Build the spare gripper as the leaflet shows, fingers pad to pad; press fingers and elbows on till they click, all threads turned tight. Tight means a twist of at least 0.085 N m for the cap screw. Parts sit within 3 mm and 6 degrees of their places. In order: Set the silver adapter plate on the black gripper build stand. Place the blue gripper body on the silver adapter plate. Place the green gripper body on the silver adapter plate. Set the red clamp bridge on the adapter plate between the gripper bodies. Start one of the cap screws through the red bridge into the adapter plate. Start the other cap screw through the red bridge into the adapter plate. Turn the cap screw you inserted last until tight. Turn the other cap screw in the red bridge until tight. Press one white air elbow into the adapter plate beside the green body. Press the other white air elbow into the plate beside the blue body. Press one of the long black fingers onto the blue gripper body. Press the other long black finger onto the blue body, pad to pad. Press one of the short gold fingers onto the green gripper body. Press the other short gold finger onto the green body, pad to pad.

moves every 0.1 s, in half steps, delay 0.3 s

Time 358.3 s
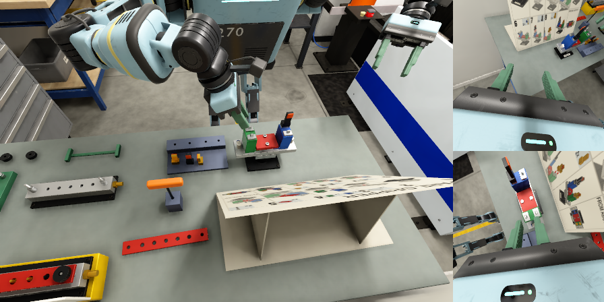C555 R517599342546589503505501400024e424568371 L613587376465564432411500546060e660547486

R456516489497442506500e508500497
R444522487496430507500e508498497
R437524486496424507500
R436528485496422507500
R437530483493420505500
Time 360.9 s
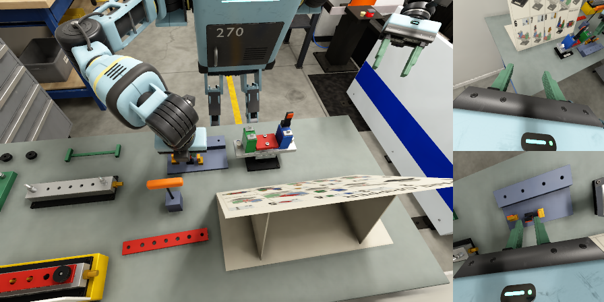C555 R481625334498595530600500507024e426571370 L613587376465564432411500546060e660548486

hold
R500502500500500500476
hold
hold
hold
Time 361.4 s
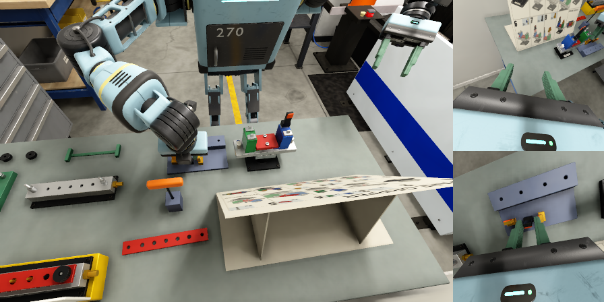C555 R481630335498595530600500507024e425573371 L613587377465564432411500546060e660547486

hold
hold
R500480500
R500458500
R507440501500508500500
R519436503500520500500
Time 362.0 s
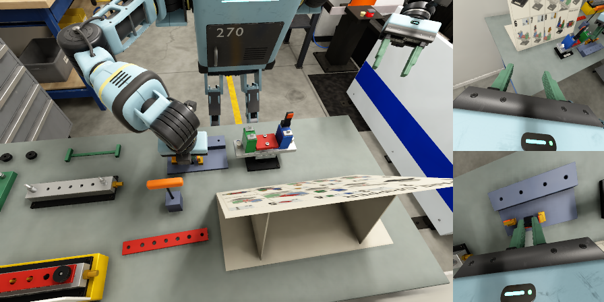C555 R481629335498595530600500507015e425573371 L613587377465564432411500546060e660547486

R534436507500540500500
R549440509500560500500
R559442510500572500500e503472500
R563444508499578499500e503470500
R564448510499580499500e501472501
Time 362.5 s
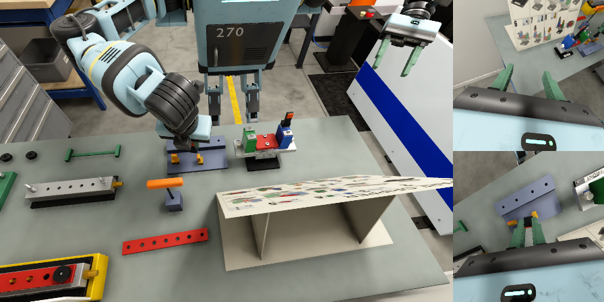C555 R486614336504595530599500485015e425568370 L613587376465564432411500546060e660547486

R563452508500580500500e504474501
R561456507500580500500e508472500
R560460506500578500500e507472501
R551466506500568500500e511474499
R544472505499556499500e511474499
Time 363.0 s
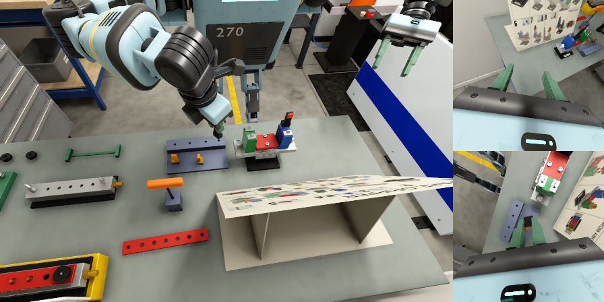C555 R503599339523596519564500423015e426560370 L613587377465564432411500546060e660547486

R533478503499544499500
R523486502500534500500
R517486502500526500500
R519488503500526500500
R530482503500540500500
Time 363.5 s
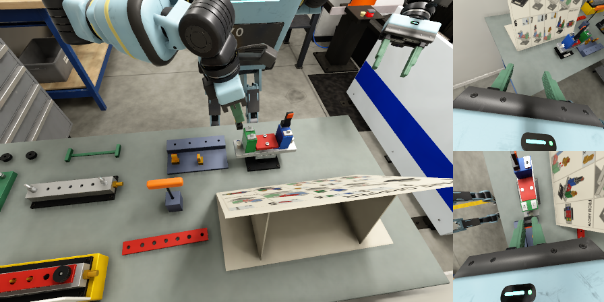C555 R515592340529595504516499401015e429553370 L613587377465564432411500546060e660548486

R540474504500554500500
R548470506499568499500
R554468506497576500500
R556468507499580501500
R556468507500580500500e570442509
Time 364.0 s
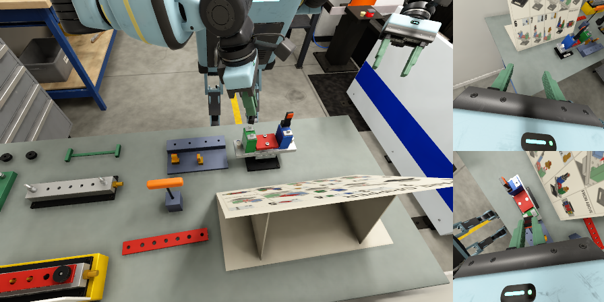C555 R523587341529595493478500403015e434548370 L613587376465564432411500546060e660548486

R553474507499580499500
R551478509499578499500
R546484509499572499500
R540488509499562499500
R530500508499548499500
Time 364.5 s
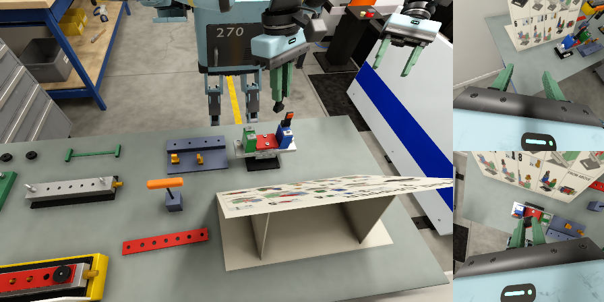C555 R537579343516595475418499443015e451534371 L613587377465564432411500546060e660547486

R520510505500534500500
R510518501
R503522500500504500500
R499516501
hold
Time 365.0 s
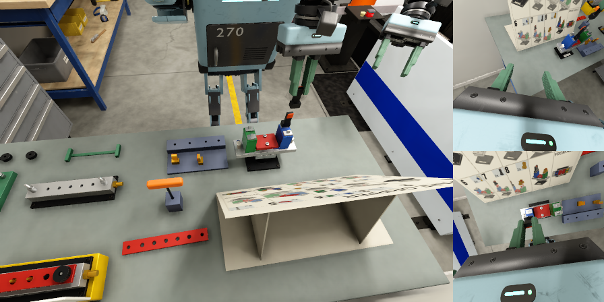C555 R546579345503595470401499485015e467529374 L613587377465564432411500546060e660547486

R500500500
hold
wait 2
R501520493
R501540487501502499500
R501550484
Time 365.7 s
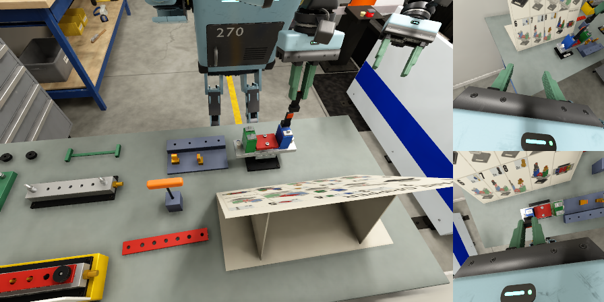C555 R546582345503595470401499486015e468530373 L613587376465564432411500546060e660547486

R502546486
R502538491
R501526499
R500512500
R500504500
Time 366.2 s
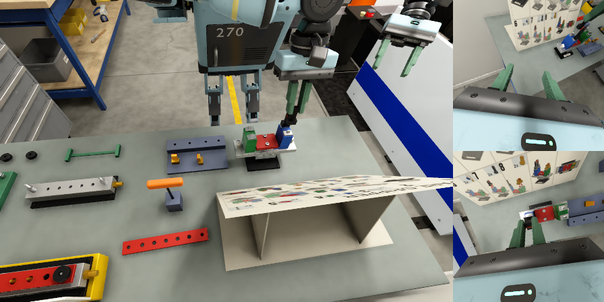C555 R546591342504595471401500487015e468535371 L613587376465564432411500546060e660547486

hold
hold
R500502500
R500506500499498501500
R500510500
R501510501
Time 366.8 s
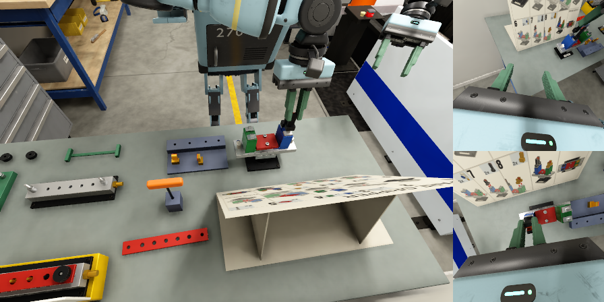C555 R547595341504595470401500487015e469537370 L613587376465564432411500546060e660547486

R500510500
R500510500
R500510500
R500508500
R500512500
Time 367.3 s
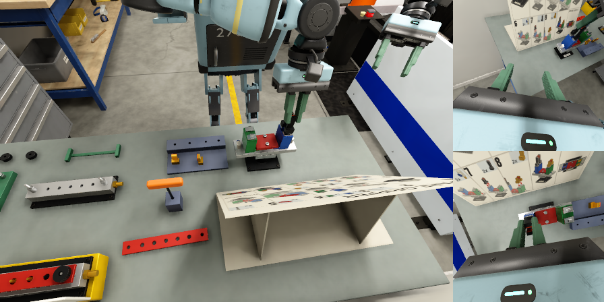C555 R547597341503595470401499486015e469538370 L613587376465564432411500546060e660547486

R500516500
R500500500500500500500
hold
hold
hold
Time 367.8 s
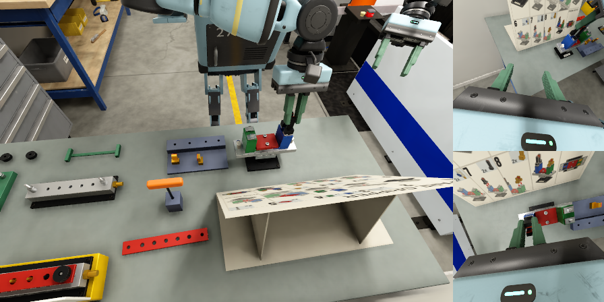C555 R547598341504595469401499486015e469539370 L613587377465564432411500546060e660547486

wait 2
R500504500
R500510500
R500514500
R500520500
R500524500
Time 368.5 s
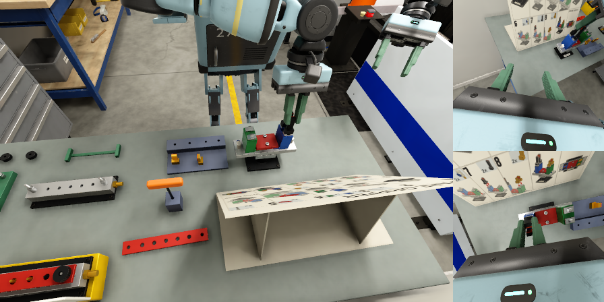C555 R547598341504595469401499486015e469538370 L613587377465564432411500546060e660547486

R500530500
R500534500
R499540499
R499544499
R499548499
R500502497501500501500 L501502496
hold
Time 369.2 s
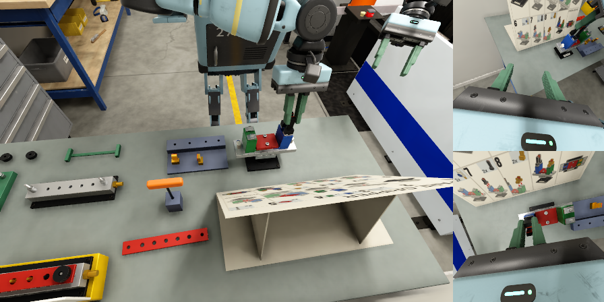C555 R547598341504595469401500486015e469539370 L612587377465564432411500546060e660547486

R501500499
hold
hold
hold
R500498500501500501500
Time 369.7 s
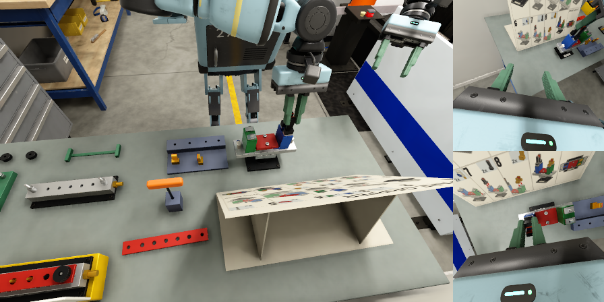C555 R547598341504595469401500486015e468539370 L613587377465564432411500546060e660548486

R500496500
hold
hold
R500500500500500500500
hold
hold
hold
R500500500500500500513
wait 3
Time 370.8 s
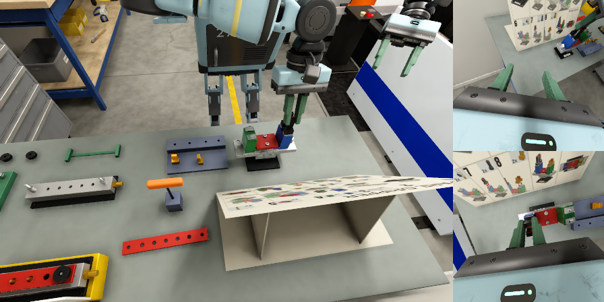C555 R547598341504595469401500486015e468539370 L613587377465564432411500546060e660547486

R499494501
R497474506501498501500
R489464506499492501500
R470474500493482499500
R449492494490468496500
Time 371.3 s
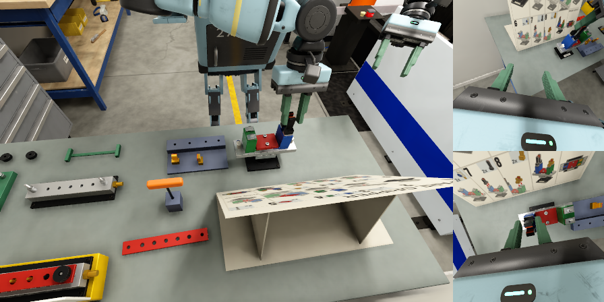C555 R547598341504595469401500486028e468539370 L613587377465564432411500546060e660547486

R429504487486454495500 L499500499
R417516484483446492500
R414526487482442490500
R420530490485446489500
R434526492490456491500
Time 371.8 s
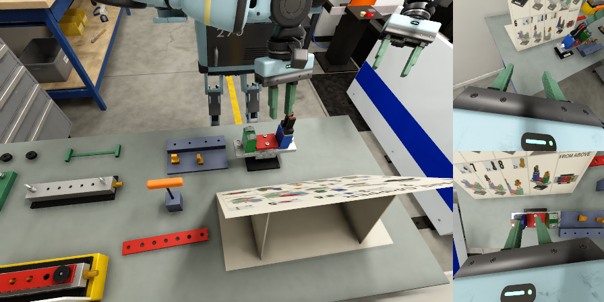C555 R536593341514592464407499463028e452537370 L613587377465564432411500546060e660547486

R449522494492464490500e418536525
R464518495495474493500e443524521
R471514496496482496500
R474512498496482496500
R467518497497478494500
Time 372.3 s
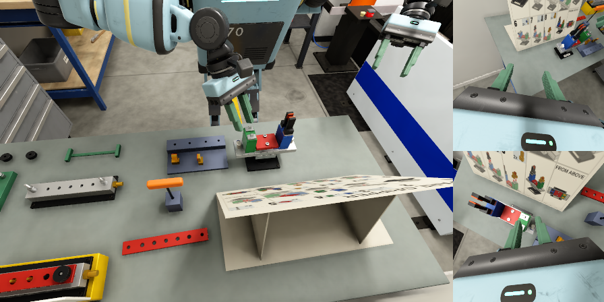C555 R517599338539585464432500426028e420548375 L613587376465564432411500546060e660548486

R450526495495468490500
R437534495495458487500
R432538495495456485500
R435538495495456485500e447562544
R435544498496456483500e459574539
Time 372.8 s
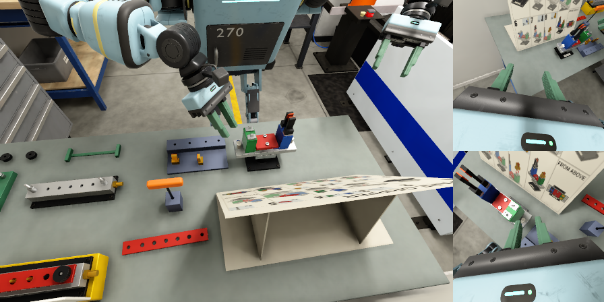C555 R508604337551581470450500413028e407556381 L613587376465564432411500546060e660548486

R432550498496454483500e470568533
R436550499499458486500e484550521
R449538500499466489500e496534510
R466528502500476492500
R479518500500484494500
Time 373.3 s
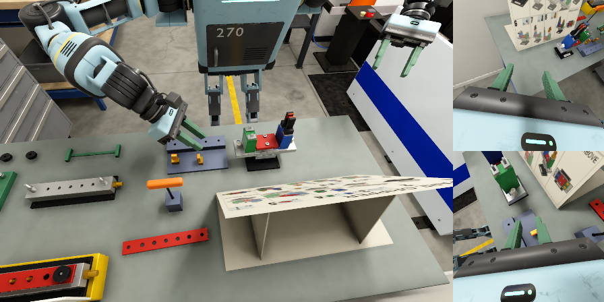C555 R489615336570571493489501401028e394573393 L613587377465564432411500546060e660548486

R489512501500490497500
hold
hold
hold
hold
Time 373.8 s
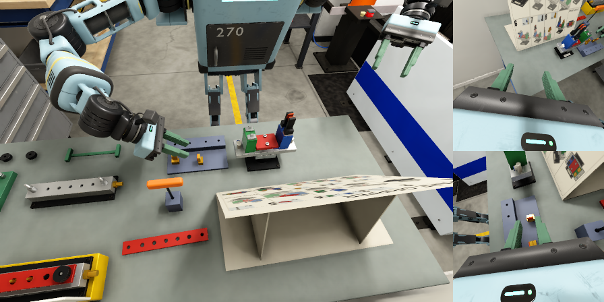C555 R480622336575565508509501400028e394579394 L613587376465564432411500546060e660547486

R514516499500502500500
R527532500499504499500
R533542503
R531538501
R526532502
R518522501
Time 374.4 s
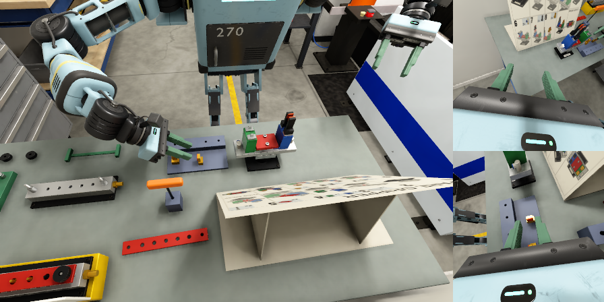C555 R483625336576565507508500400028e395580393 L613587377465564432411500546060e660547486

hold
R501504501
R500500500
R501500501500500500472
hold
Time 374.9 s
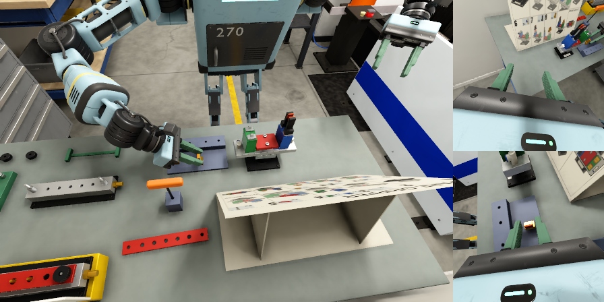C555 R489632336576565506508500400028e398584391 L613587376465564432411500546060e660547486

R500500500
hold
hold
hold
R501478499500502500500
R506456500499508501500
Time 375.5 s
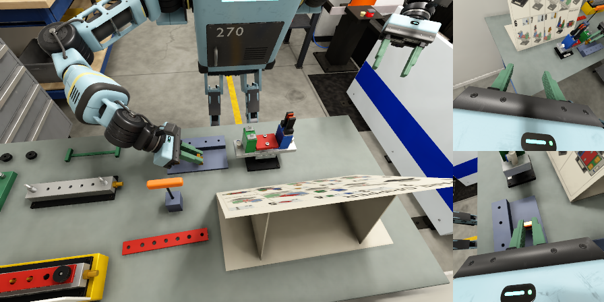C555 R489633336576565506508500400015e398584391 L613587376465564432411500546060e660547486

R520438499499522501500
R533434500500536500500e486458506
R537438501500542500500e489448503
R536446502500542500500e494450500
R536452502499540499500
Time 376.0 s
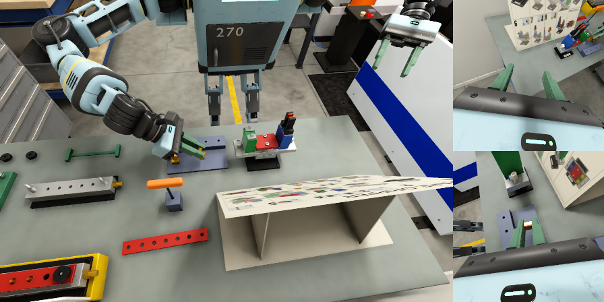C555 R492623336576565497496500400015e396580392 L613587376465564432411500546060e660547486

R534456501500540497500
R533460503501540499500e513462485
R530462503500538500500e520466481
R528468501500534500500e523478478
R523474499500530500500
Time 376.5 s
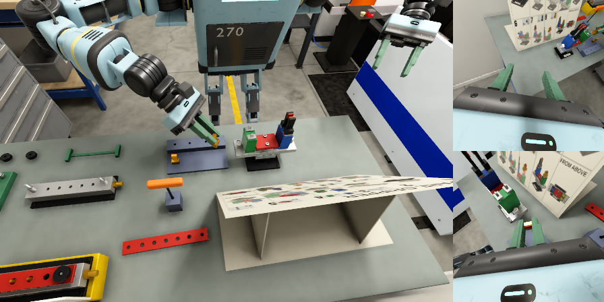C555 R501609337570565469460500408015e395568391 L613587376465564432411500546060e660547486

R517482499500524500500
R516480501500522500500
R521476503501530499500
R534468504500542500500
R544462505500556500500e592472440
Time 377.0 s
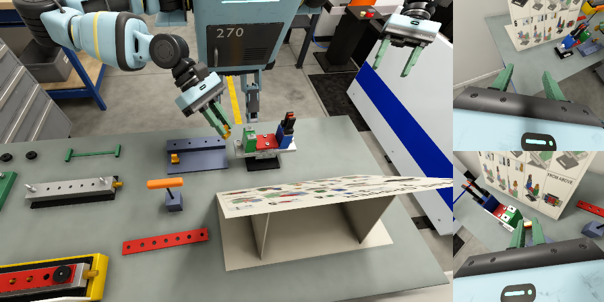C555 R508602337558565451436499423015e401563386 L613587376465564432411500546060e660548486

R547460508499564499500e619460437
R544466508497560500500
R536480508499552501500
R526500507500540500500
R516512506499526499500
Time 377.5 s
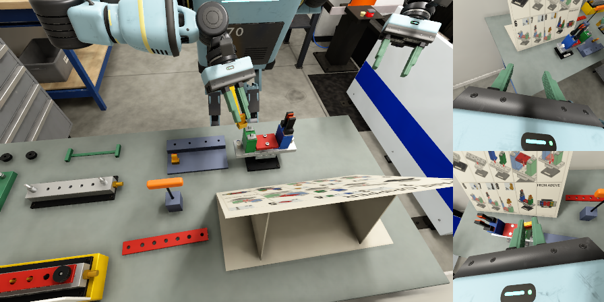C555 R518593339531565430409500459015e420557373 L613587376465564432411500546060e660547486

R507520504500512500500
R501522501
hold
R500504500500500500500
hold
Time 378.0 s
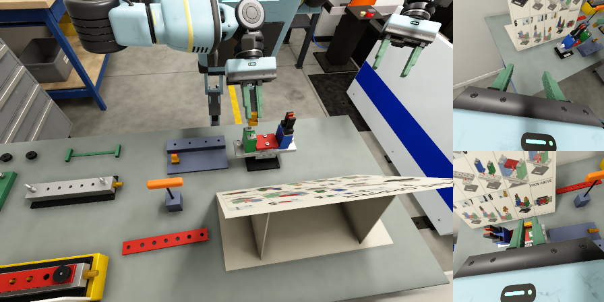C555 R523595340512565425401500484015e441555367 L613587376465564432411500546060e660547486

hold
hold
R499500499
R500502494
R500504492
R500506492500502500500
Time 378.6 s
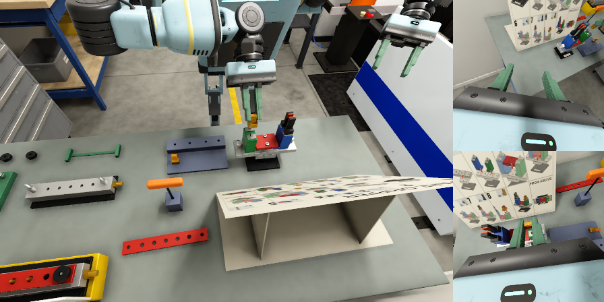C555 R523596340512565425401500484015e441556366 L613587376465564432411500546060e660547486

R500506492
R501506490
R500506492
R501508493
R500510494
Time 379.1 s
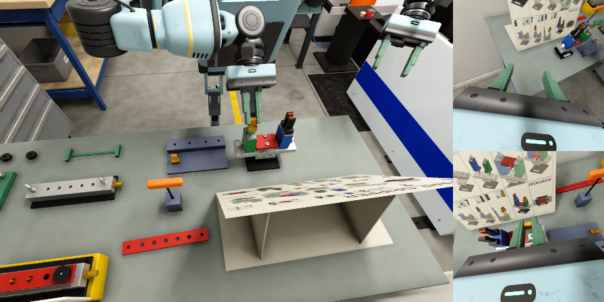C555 R523597338511565425401500485015e441557366 L613587376465564432411500546060e660547486

R500510497
R500510500
R500510500500502500500
R499514501
R499512501
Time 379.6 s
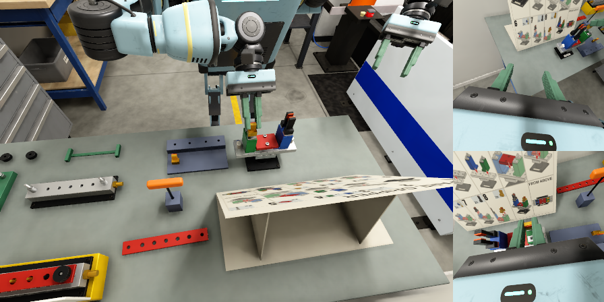C555 R523599336511565425401500485015e440559366 L613587376465564432411500546060e660547486

R499512501
R499516501
R499518501
R501500499500500500500
hold
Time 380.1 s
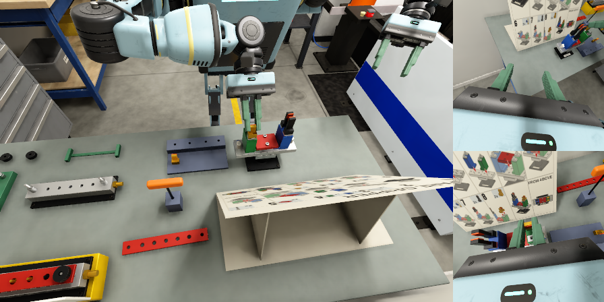C555 R523601336511564424401500486015e441560366 L613587377465564432411500546060e660547486

hold
hold
hold
R500498500499500501513
hold
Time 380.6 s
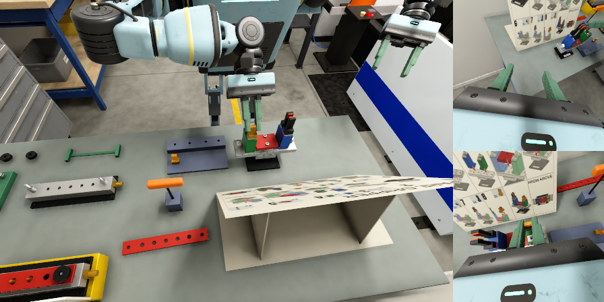C555 R523601336511564424401500486015e441560366 L613587376465564432411500546060e660547486

R500498500497500500500
hold
hold
R500502500
R499498501
R496482510
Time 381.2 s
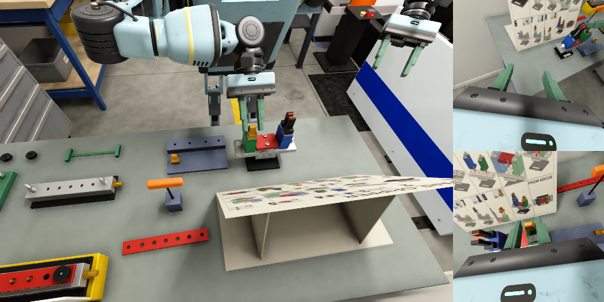C555 R523601336511564424401500486028e441560366 L613587377465564432411500546060e660547486

R490470518503500500506
R471474517510500501500
R448488510517500502500
R426508501521500503500e423498522
R413526497526500504500e414506530
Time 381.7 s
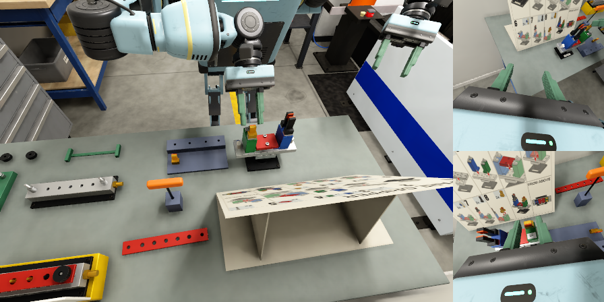C555 R521597339511565425401500486034e440558366 L613587377465564432411500546060e660547486

R420534495526500504500e422514529
R438532497521500503500e439514526
R455526499516500503500e458514519
R466518499510500501500e468506517
R469520499510500501500
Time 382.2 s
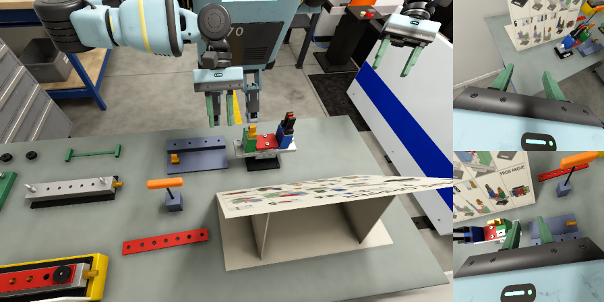C555 R502602339509579440401500486034e421559372 L612587376465564432411500546060e660547486

R462524498511500502500
R446536497516500503500
R432548498521500503500
R425556497523500505500
R428560497523500505500
